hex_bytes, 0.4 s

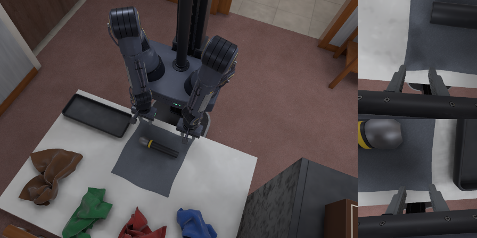R -111 1108 578, 0 100 0, -93 0 37, 42. L 94 1108 495, 0 100 0, -93 0 36, 41. Base. Camera 1940, 4 88 47, 100 -5 0

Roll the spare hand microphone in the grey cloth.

7F27FE8418008008009EF80581883B800800800A03800800800
